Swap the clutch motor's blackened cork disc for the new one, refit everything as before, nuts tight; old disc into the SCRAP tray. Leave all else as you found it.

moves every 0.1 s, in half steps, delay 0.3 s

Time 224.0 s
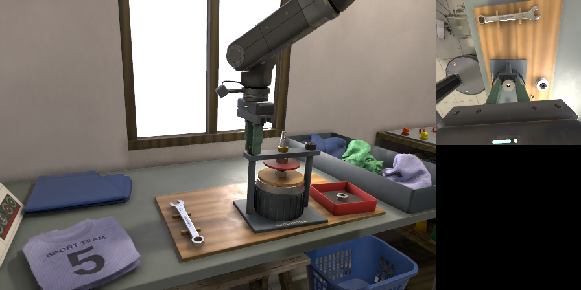C516 R521555434500600500484500599029e569440380

R502498498500550500490
hold
hold
hold
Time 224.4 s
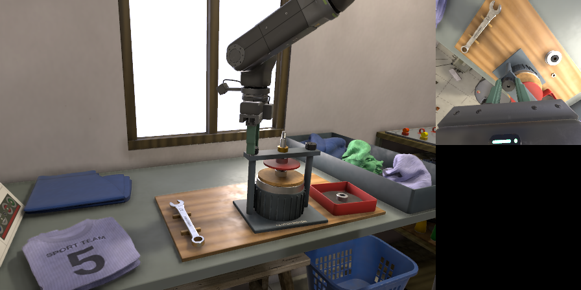C516 R520555435500600500538500592029e569440380

hold
hold
R502498498500506500513
hold
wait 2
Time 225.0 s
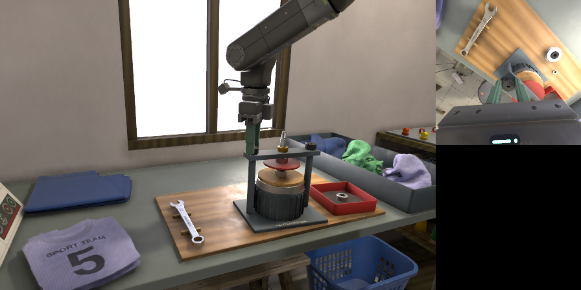C516 R520555435500600500540500592028e569440380

hold
hold
hold
hold
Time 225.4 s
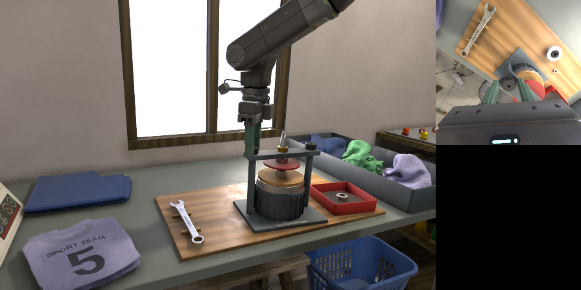C516 R520555434500600500542500591041e569440380

R504470500500496500500
R504446504500492500540
R510444523500482500500
R517464547500474500500
R525494574500466500500
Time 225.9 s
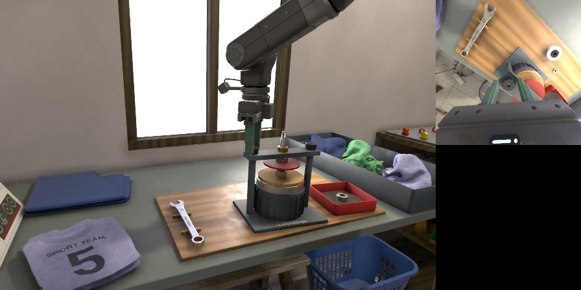C516 R520553434500600500541500591041e570439379

R529526590500460500500
R529548592500458500500
R528558588500456500500
R526568580500454500500
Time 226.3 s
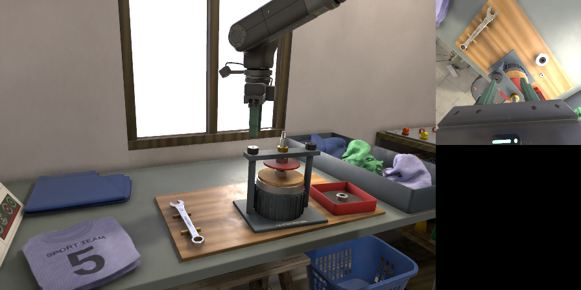C516 R524547447500600500520500598073e572442386

R525576574502452500500
R523582568502450502500
R522586560500450502500
R516592549500448500500
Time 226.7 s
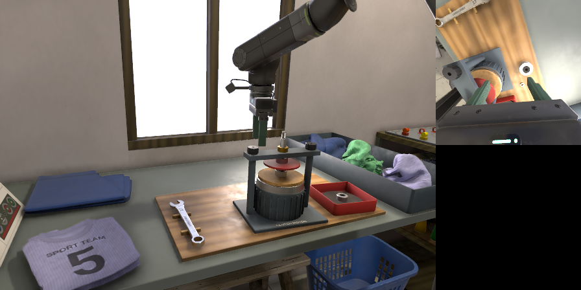C516 R530561466501600499486501599081e569454401

R511594539502448500500
R508580523502456500500
R505558508502468500500
R502528502502484502500
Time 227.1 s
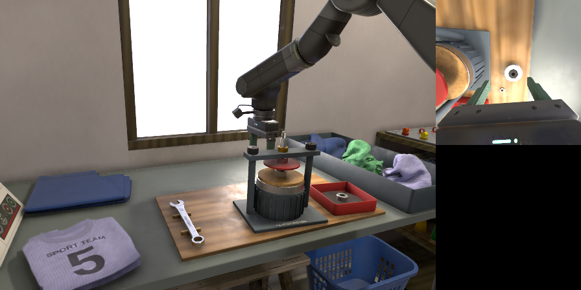C516 R533581479501600499449501586081e566469413

R502508498
R502498498500500500500
hold
hold
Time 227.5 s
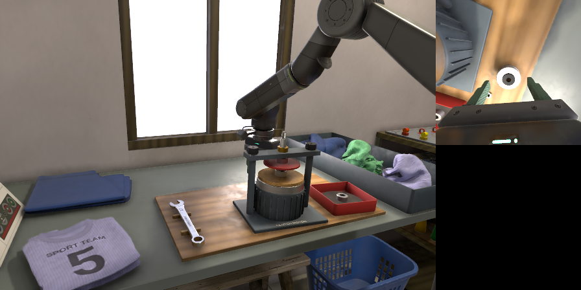C516 R534592481500600500433500574081e565474416

R500512498
R500526498
R500534500
R500532500
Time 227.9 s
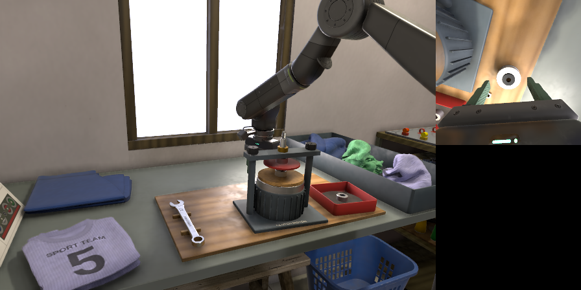C516 R534592481500600500433500574081e565475416

R502526498
R502518498
hold
hold
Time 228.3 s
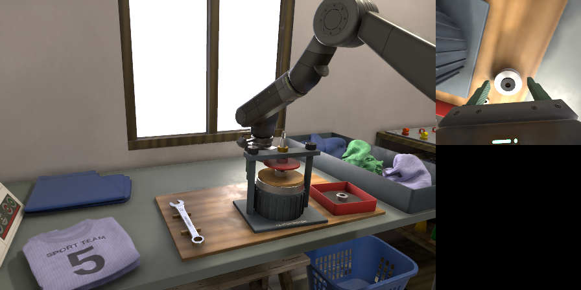C516 R534599481500600500433501574081e563480418

R500498498500500500460
R500498498500500500460
R502498498500500500460
R502498498500500500460
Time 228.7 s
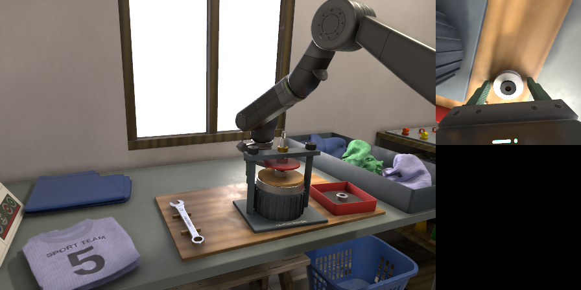C516 R534601481500600500433500574081e563481418

R502498500500500500490
R502498500500500500490
R502498500500500500490
hold
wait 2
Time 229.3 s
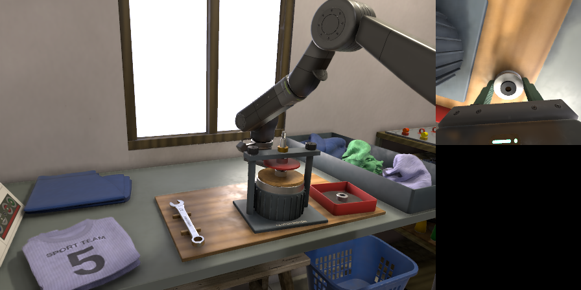C516 R534601481500600500433501574061e563481418

hold
R502480498500494500500
R502462498500488500500
R500448498502482500500
R500444496500478500500
R502442494500474500500
R502444496500472500500
R502444494500474500500
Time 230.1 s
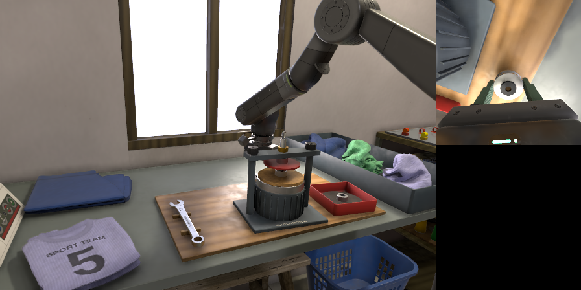C516 R534593481500600500425500567061e565474416

R503444492500474500500
R503444488500472500500
R503444488500472500500
R503446486500472500500
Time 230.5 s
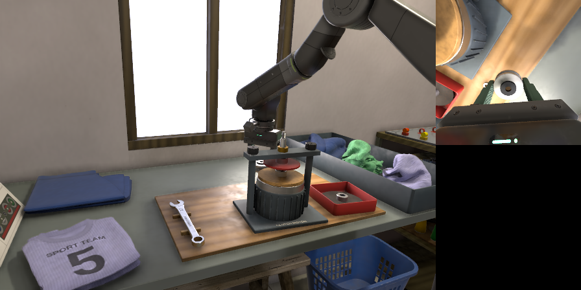C516 R534581480500600500413500550061e567467412

R505446484500472500500
R505444482500472500500
R506444478500470500500
R504444474498470500500
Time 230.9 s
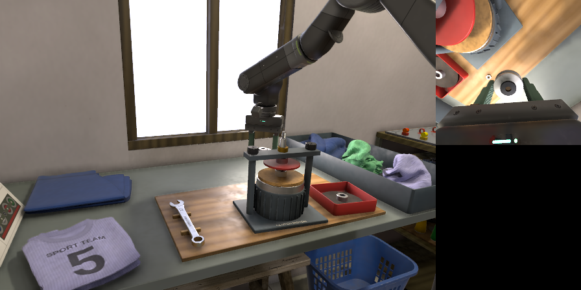C516 R535570477500600500405500530061e570459407

R504446472498468500500
R506446468500466500500
R509444463500466500500
R509444455500462500500
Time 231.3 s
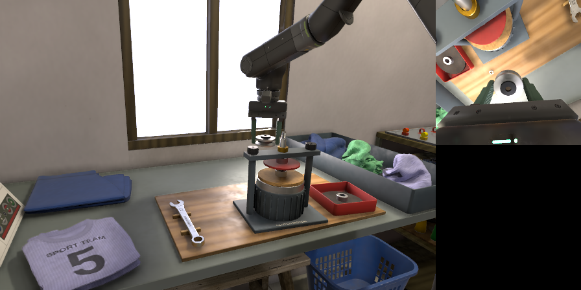C516 R535558473500600500400500508061e573451401

R510446447500458500500
R513448433500450500500
R516452419500444500500
R516464415500446500500
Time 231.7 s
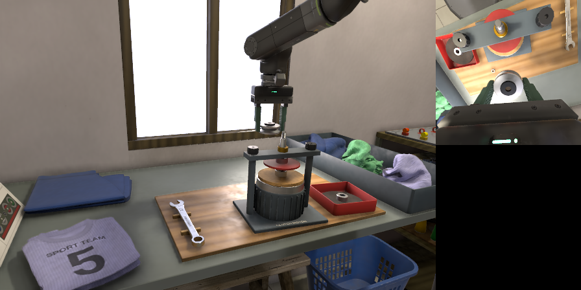C516 R537546464500600500402500479061e578441392

R514480421498450500500
R510498443498460500500
R507508462500474500500
R505508482500488500500
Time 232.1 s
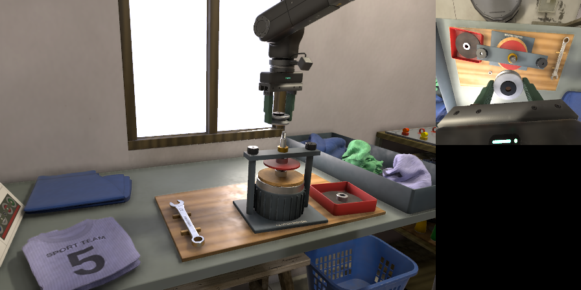C516 R540538447500600501418500442061e585431379

hold
hold
R502496498
hold
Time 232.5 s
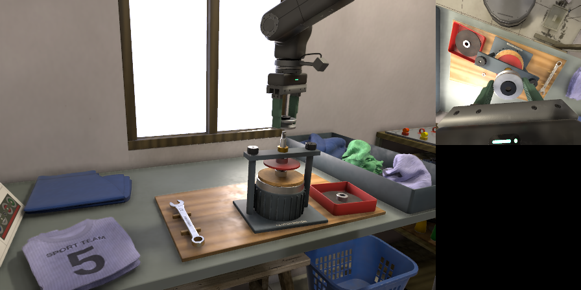C516 R541539440500600500429500429061e586430376

hold
R502510498
R502524498
R502530498
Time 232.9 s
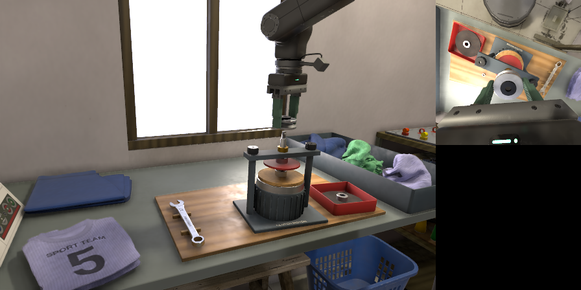C516 R541539440500600500429500429061e586430376

R502530498
R502530498
R502528498
R502524498
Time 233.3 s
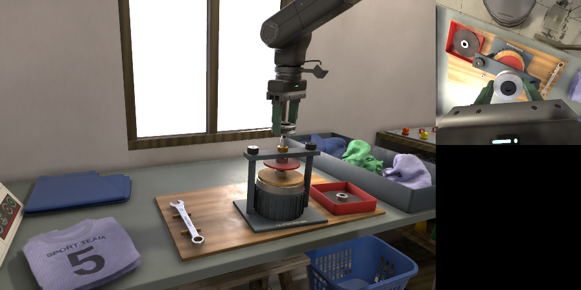C516 R541545440500600500429500429061e583432378

R502520498
R502512498
hold
hold
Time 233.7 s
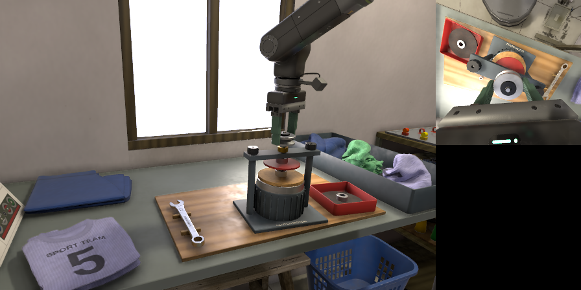C516 R541551440500600500429500429061e581434381

R502500498500500500520
hold
hold
hold
hold
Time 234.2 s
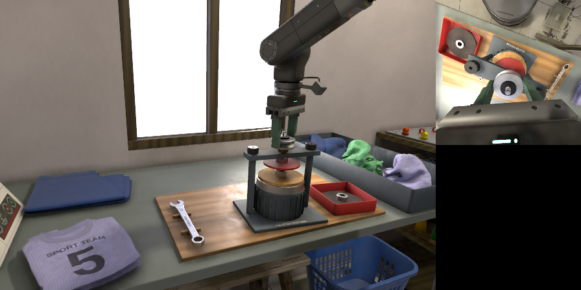C516 R541552440500600500429500429061e581434381

hold
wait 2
R502484500
R502466500
R502446498
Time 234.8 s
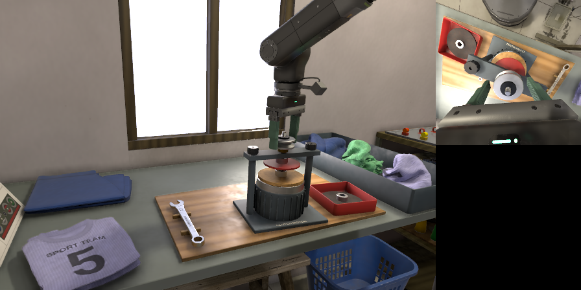C516 R541552440500600500429500429081e581434381

R502434500500496500460
R509430517500486500460
R517440537500474500460
R525472564500468500500
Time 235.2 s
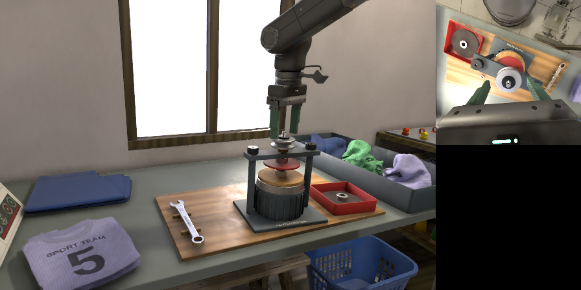C516 R541542440500600500430500428081e585431377

R532510583500466500460
R534544587500464500476
R532562579500460500500
R529576566500458500500
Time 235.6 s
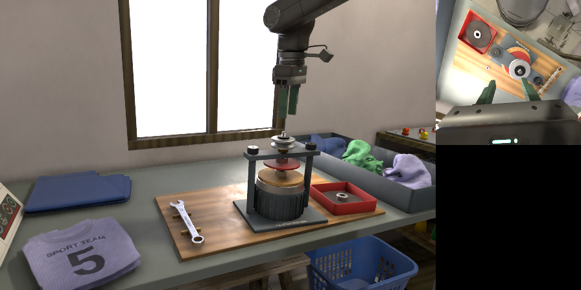C516 R546536453500600500448500415041e587432383

R524584558502456500500
R520592550502454500500
R517598539502452500500
R514602531502450500500
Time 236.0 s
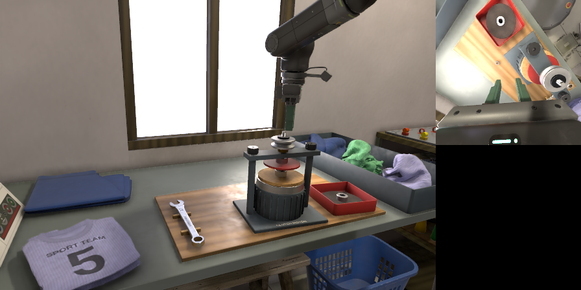C516 R552552469500600500477499403031e583443398

R510602523502450500500
R509602517500450500500
R505600510500450500500
R502582504502458500500
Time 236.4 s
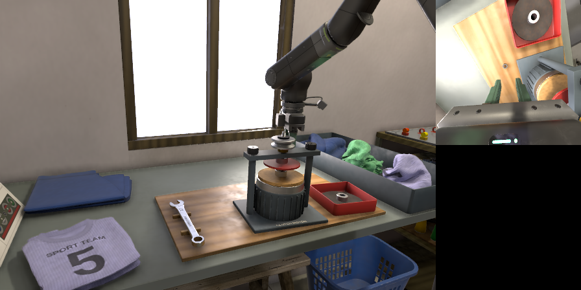C516 R555575476500600500515500401031e579455410

R502558500502470500500
R502528498500484502500
hold
R500498500502500500500
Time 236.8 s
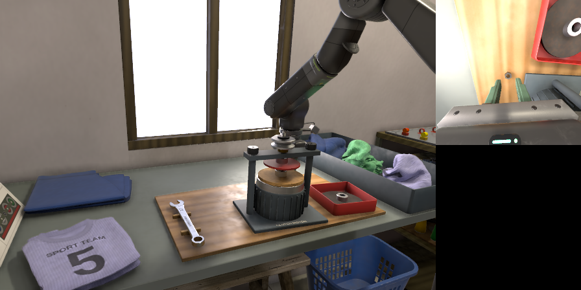C516 R556593478500600500545500411031e575467417

hold
R500498498
R500500498
R500514498
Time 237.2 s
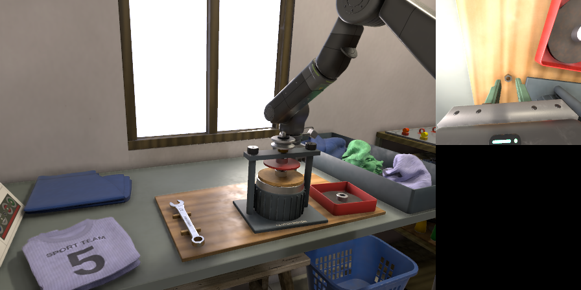C516 R556594478500600500547500412031e575467418

R500530500
R500530500
R502524498
hold
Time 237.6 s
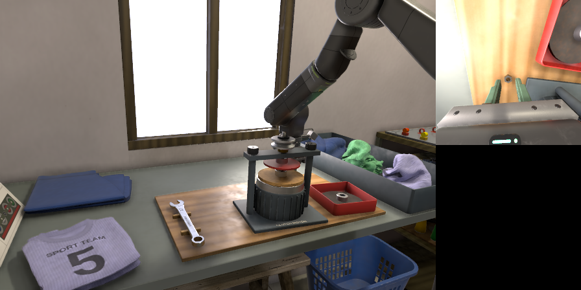C516 R555598478500600500547500412031e574470419

R502502498
hold
R500500498500500500469
hold
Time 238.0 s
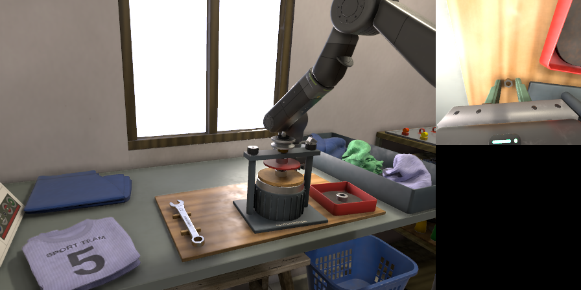C516 R556601478500600500547500412031e573472420

hold
hold
hold
hold
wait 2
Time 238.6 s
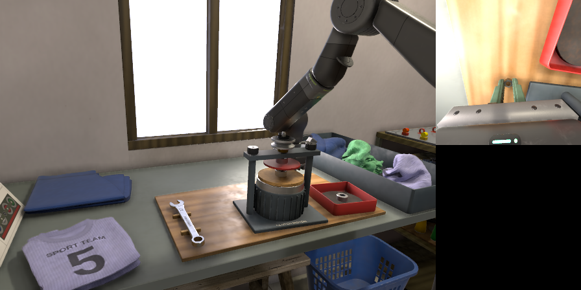C516 R555601478500600500547500412017e573472420

R500470498500490500500
R500440496500478500500
R499414492500462500500
R497400486500448500500
R493394479500442500500
R490394471498440500500
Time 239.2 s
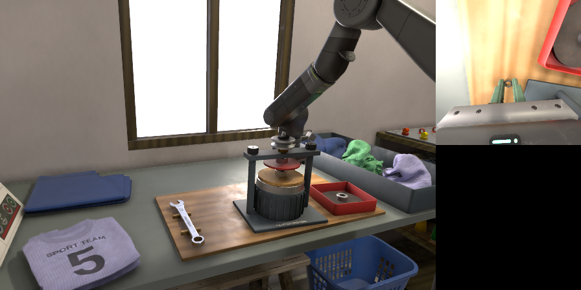C516 R555593478500600500557500418017e576464416

R487398463498438500500
R485402455500436500500
R482406447500434500500
R480410442500434500500
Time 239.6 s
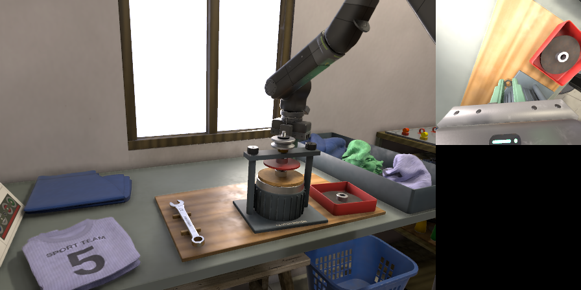C516 R553570473500600500587500450017e580450405

R477416434500432500500
R475424428500430500500
R472432422498430500500
R472444420498432500500
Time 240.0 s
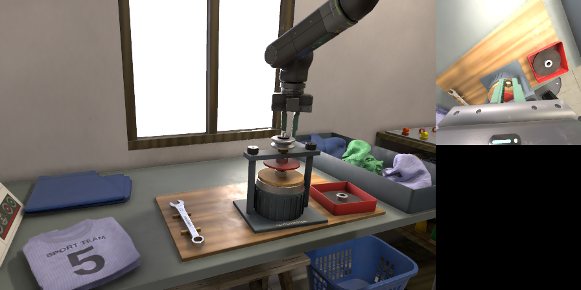C516 R550552463500600500600500492017e583440394

R477466434500444500500
R483488453500460500500
R492498475498480500500
hold
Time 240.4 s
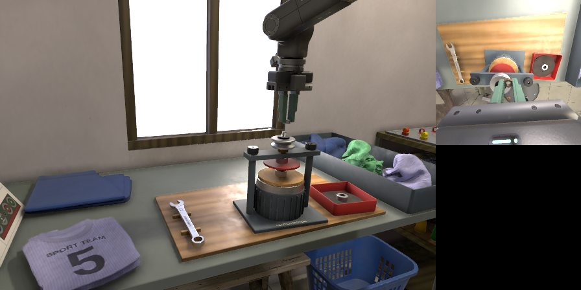C516 R543537446500600500590500544017e587431379

R502498498
hold
R502502498
R502516498
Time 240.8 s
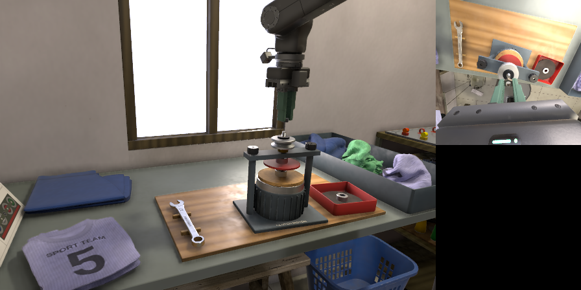C516 R541536440500600499580500560017e587429375

R502528498
R502530498
R502524498
R502518500
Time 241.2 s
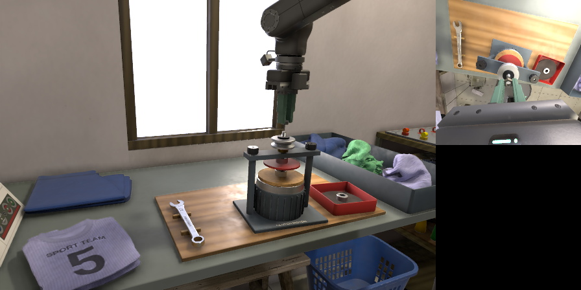C516 R541539440500600499580500559017e586430376

R502516500
R502510498
hold
hold
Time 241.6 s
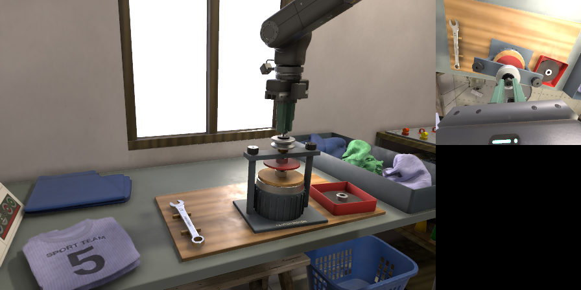C516 R541543440500600499580500559017e584431378

R502502498500530500500
R502502498500562500500
R502502498500586500500
R502502498500602500500
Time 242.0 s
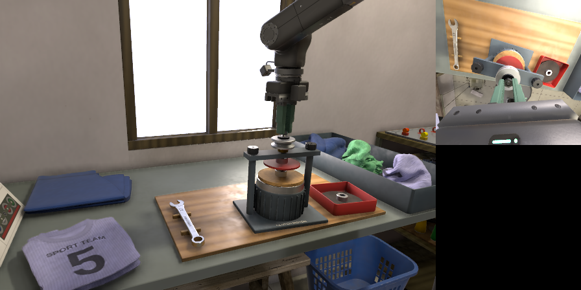C516 R541544440500600500585500552017e584432378

R502502498500608500500
R502502498500610500500
R502500498500610500500
R502500498500610500500
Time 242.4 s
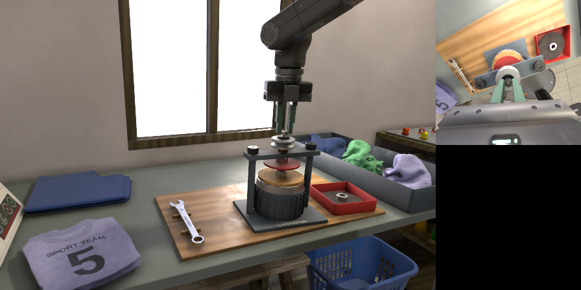C516 R541544440500600500599500483017e584432378

R502500498500610500500
R502500498500610500500
R502500498500608500500
R502500498500608500500
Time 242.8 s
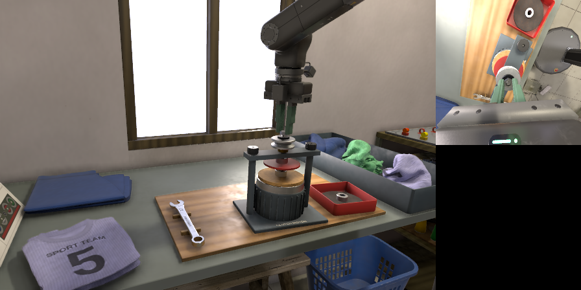C516 R541544440500600500554500416017e584431378

R502500498500610500500
R502500498500610500500
R502500498500608500500
R502500498500608500500
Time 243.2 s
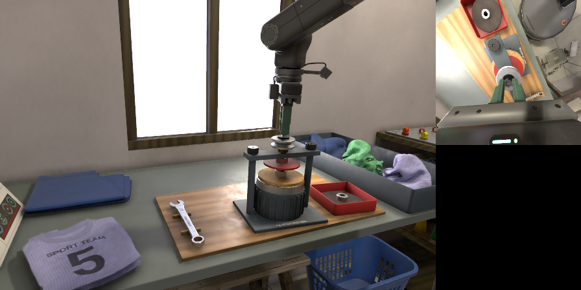C516 R541544440500600500484500401017e584431378

R502500498500610500500
R502500496500610500500
R502500496500608500500
R502500496500608500500
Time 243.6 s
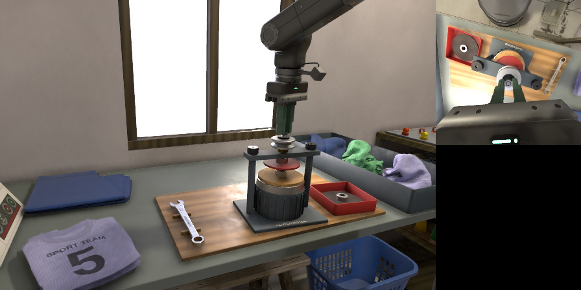C516 R541544440500600500411500454017e584431378

R502500498500610500500
R502500498500610500500
R502500498500608500500
R502500498500608500500
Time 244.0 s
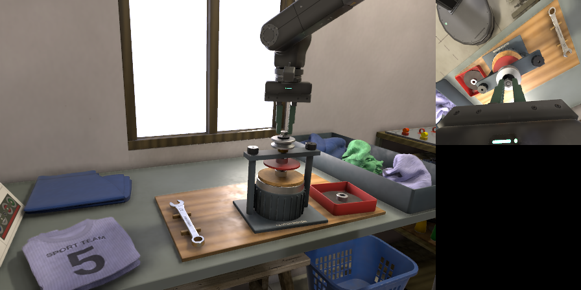C516 R541544440500600500406500534017e584432378

R502500496500608500500
R502498496500610500500
R502498496500610500500
R502498498500606500500
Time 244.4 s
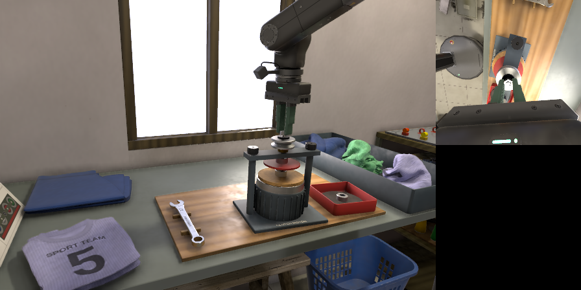C516 R541544440500600500452500588017e584432378

R502498498500592500500
R502498498500574500500
R502498498500542500500
R502498498500514500500
